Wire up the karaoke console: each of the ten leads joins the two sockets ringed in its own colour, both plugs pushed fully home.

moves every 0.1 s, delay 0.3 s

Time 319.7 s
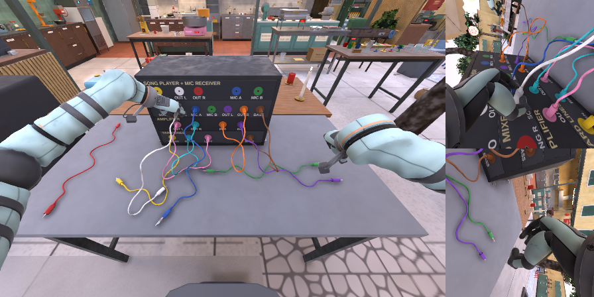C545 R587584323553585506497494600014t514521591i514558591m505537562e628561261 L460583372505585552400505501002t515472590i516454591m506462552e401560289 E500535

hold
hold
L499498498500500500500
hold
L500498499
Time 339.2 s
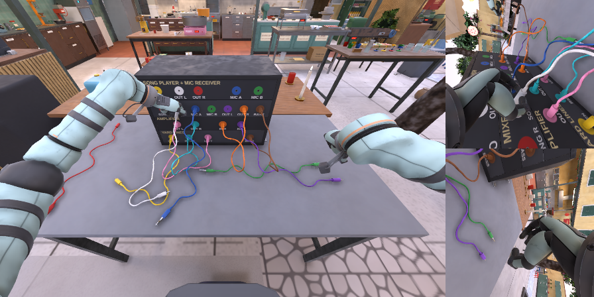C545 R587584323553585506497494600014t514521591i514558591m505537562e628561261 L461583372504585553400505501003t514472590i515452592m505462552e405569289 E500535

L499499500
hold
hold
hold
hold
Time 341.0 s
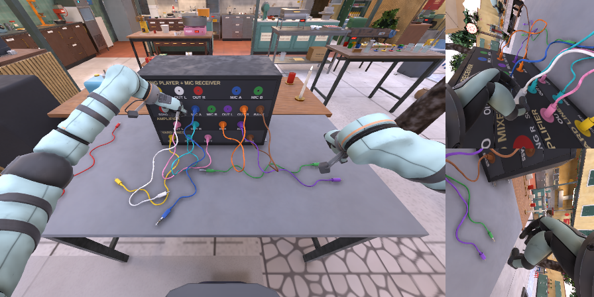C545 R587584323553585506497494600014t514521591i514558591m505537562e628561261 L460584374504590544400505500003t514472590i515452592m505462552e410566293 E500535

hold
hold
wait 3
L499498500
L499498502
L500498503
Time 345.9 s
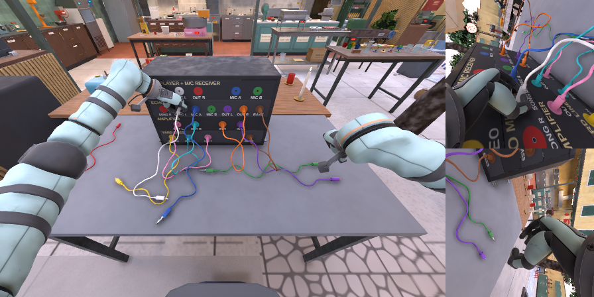C545 R587584324553585506497494600014t514521591i514558591m505537562e628562262 L460583382504590544400505500002t519471590i516451593m505462552e417562298 E500535

L499498498t500502500i500498500
Lt499506501i499494499m500501501
Lt497508501i498492499m500501505
Lt496505501i498494499m500502506
Lt497502500i499498500m500501506
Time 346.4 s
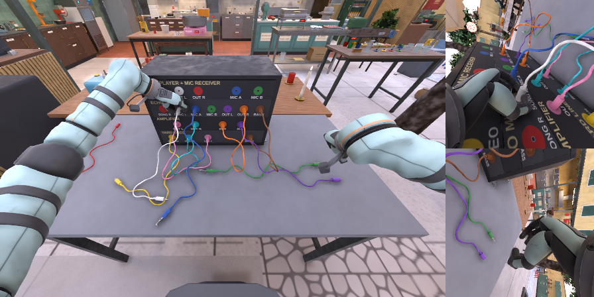C545 R587584323553585506497494600014t514521591i514558591m505537562e628561261 L460583380504590544400505500007t519474590i516448593m505462552e416563296 E500535

Lm500500505
L499498497t499499500m500500504
hold
Lt499500500
hold
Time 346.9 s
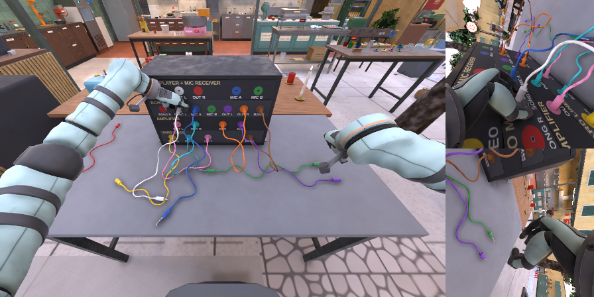C545 R587584323553585506497494600014t514521591i514558591m505537562e628561261 L460583380504590544400505500014t515479590i514442592m505464560e416563296 E500535

hold
R506505500 L500487493
R512512502 L499477486501499500500
R519518503500501500500e504516487 L499477476502495500500
R523522504 L499481466504490500500
R524524505500501500500 L499487461505487500500
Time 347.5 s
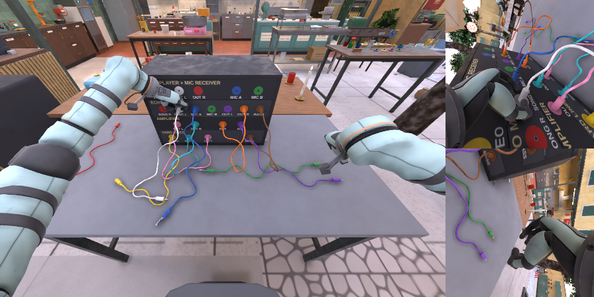C545 R589586323553585506497495600014t514521591i514558591m505537562e629562260 L460579378504590544400505499014t514479590i514442592m505464562e414562295 E500535

R525525505500502500500 L497492459505485500500
R524526505 L494497464504484500500
R524526505 L491500470502483500500
R523527505 L487503477501482500500
R521528505501501500500 L483504482500482500500
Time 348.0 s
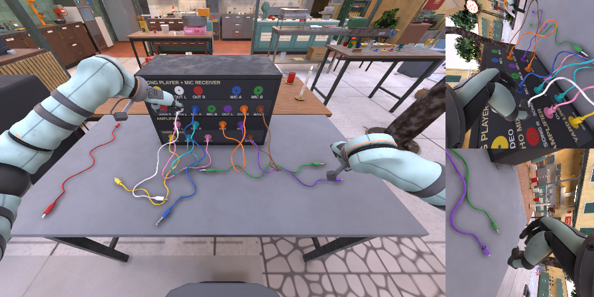C545 R602599327553585504500495600014t514521591i514558591m505537562e632568250 L458572360492585551403505477014t514479590i514442592m505464562e396562285 E500535

R519529504 L482504483500483500500
R517528503 L482504483500483500500
R513522502 L482504483499482500500
R509515502 L482504484499482500500
R505507500 L482505484500482500500
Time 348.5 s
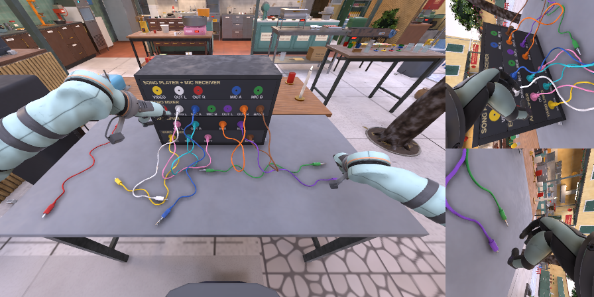C545 R614616330553585504501495600014t514521591i514558591m505537562e633573244 L449574349475584548416505446014t514479590i514442592m505464562e385559274 E500535

L481505484500482500500
R499498499 L481504484500482500500
L482504484499482500500
L482504484499482500500
L482504484500482500500
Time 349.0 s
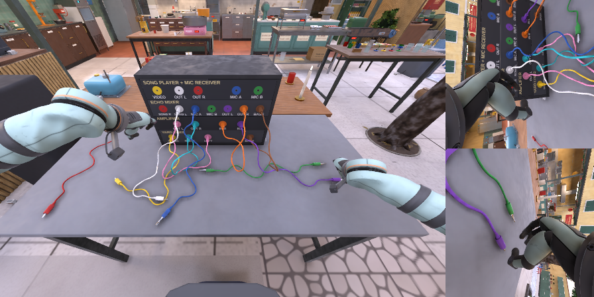C545 R617622330553585504501495600014t514521591i514558591m505537562e633575242 L439578340461584536439506421014t514479590i514442592m505464562e380555268 E500535

L482504484500482500500
L481504484500482500500
L481504484499482500500
L482504484499482500500
L485503487500485500500
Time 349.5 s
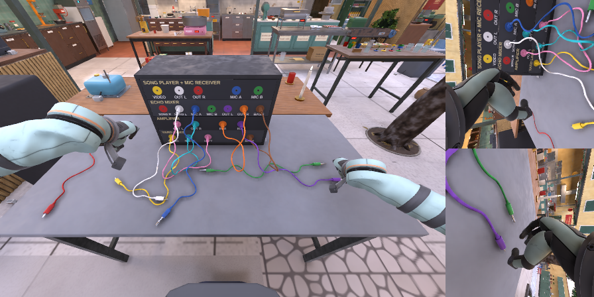C545 R617622331553585504501495600014t514521591i514558591m505537562e633575242 L428581331451585521469506405014t514479590i514442592m505464562e378551264 E500535

L489502490500489500500
L494501494500494501500
hold
L499498499
hold
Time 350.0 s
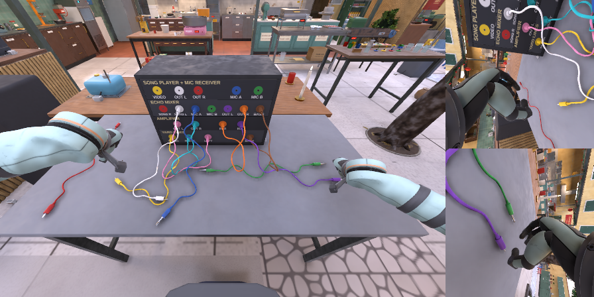C545 R617622331553585504501495600014t514521591i514558591m505537562e633575242 L420583324447585507495505400014t514479590i514442592m505464562e377548261 E500535

R500500499 L500499499
R500510499500498499500
R499520499
R499522499500498500500
R500519499
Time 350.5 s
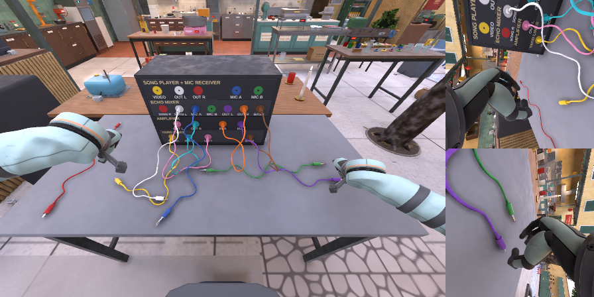C545 R617623331553585504501494600014t514521591i514558591m505537562e633576242 L420583324447584507496505400014t514479590i514442592m505464562e377548262 E500535

R500510499
hold
hold
Rt501503500i500498500
Rt501505500i500495500
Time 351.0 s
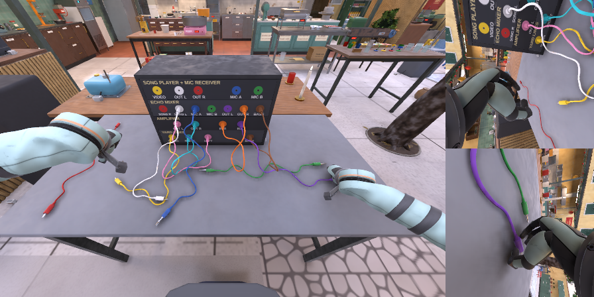C545 R617632331553585505498495600014t514521591i514558591m505537562e631581242 L420583324447584507496505400014t514479590i514442592m505464562e377548262 E500535

hold
Ri500495500
Ri500495500
Rt500501500i501495500
Rt500502500i501495500
Rt500503500i500499500
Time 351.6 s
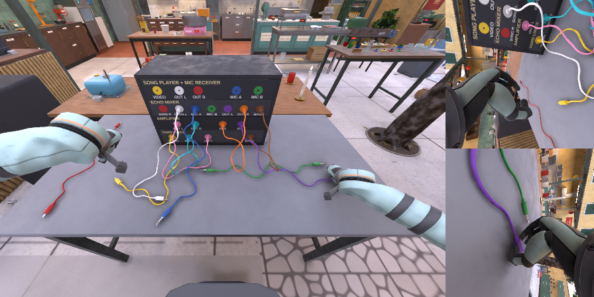C545 R617632331553585505498495600007t515525591i515553591m505537562e631581242 L420583324447584507496505400014t514479590i514442592m505464562e377548262 E500535

Rt500500499i500499499
Rt500503497i500496497m500500498
Rt501506496i502493496m500500497
Ri501493497
Rt501507497i501493497m500500497
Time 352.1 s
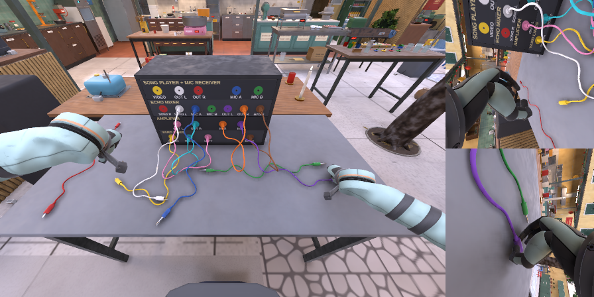C545 R617632331553585505498495600005t515526591i515550592m505537562e631581242 L420583324447584507496505400014t514479590i514442592m505464562e377548262 E500535

Rm500500497
hold
Rm500500497
hold
R500496499t501509496i502491495m500500498
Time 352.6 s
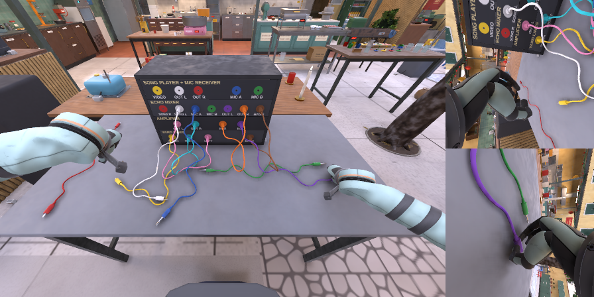C545 R617632331553585505498495600004t515527590i515549591m505537557e631581242 L420583324447584507496505400014t514479590i514442592m505464562e377548262 E500535

R500484499t502515492i503485491m500501498
R499471499t502519490i504483489
R494462500500498500500t502516492i503485491m500501498
R487458501500495500500t501511495i502489494m500500498
R475459502500490500500t501509496i502491495
R465462504500486500500t501512495i502489494e499484513
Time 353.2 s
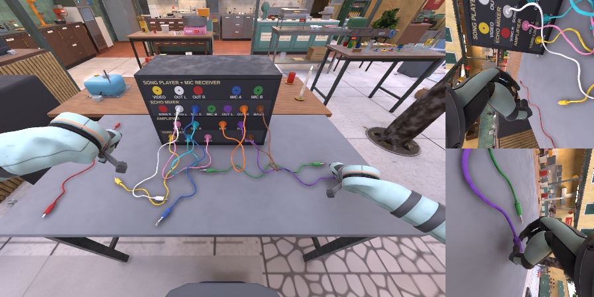C545 R617626331553585506498495600004t515527590i516549592m505538554e632578242 L420583324447584507496505400014t514479590i514442592m505464562e377548262 E500535

R461464505500484500500t502514493i503487492
R460465505500483500500t502515492i503486491
R459466505500483500500t502517490i504484489
R459465505500484500500t502519489i504483488
R460465505500483501500t502520488i504482487
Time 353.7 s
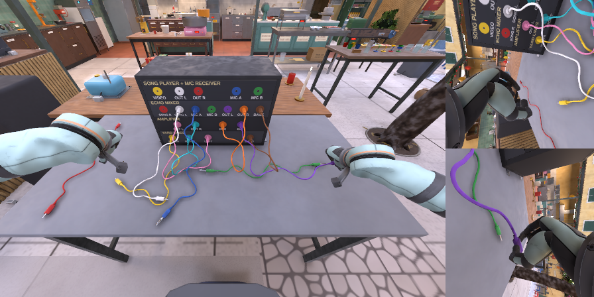C545 R602606333551584516478495597004t515527591i515549592m505538552e633568247 L420584324447584507496505400014t514479590i514442592m505464562e377549262 E500535

R460466505500483501500
R460466505500483500500
R459466505500483500500
R458470507500483501500
R457476509500482501500t502518489i504483488
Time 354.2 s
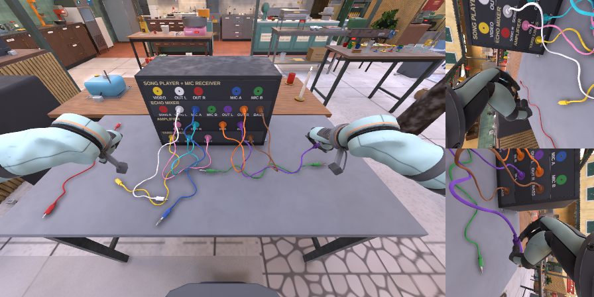C545 R580587337543585531448495585004t515527591i516548592m505538552e629565258 L420584324447584507496505400014t514479590i514442592m505464562e377549262 E500535

R456482511500481500500t501516491i503485490
R456489512500481500500t501515492i503487491e473509529
R456495513500481501500t501515491i503486491e471513527
R457500515500482501500t502517490i504484489
R457502516501482501500t502519489i504483488
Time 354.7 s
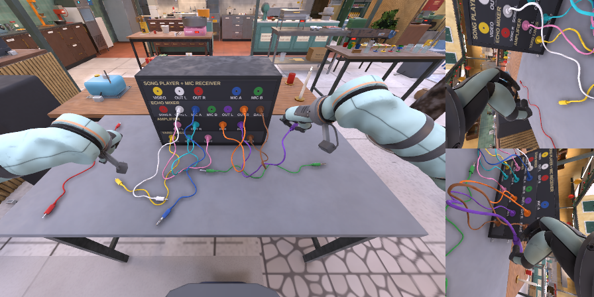C545 R556573343531585544423496563004t515527591i515548592m505538552e619563274 L420584324447584507496505400014t514479590i514442592m505464562e377549262 E500535

R457503516501482501500t502520488i504482487
R457504516501481500500
R457503516501481500500
R458504518500482501500
R463507520500484501500
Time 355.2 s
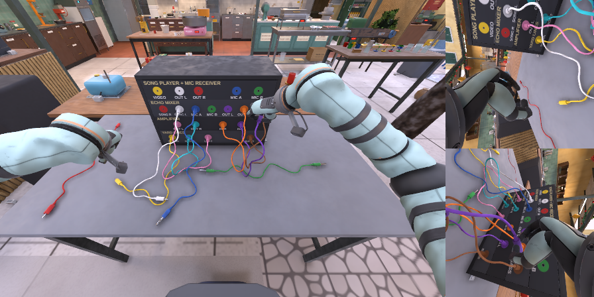C545 R531573352513585551406495533004t515527591i515548592m505538552e602568288 L420584324447584507496505400014t514479590i514442592m505464562e377548261 E500535

R475511522501490501500
R488513524501495501500
R498514523
R502513520
R503508512
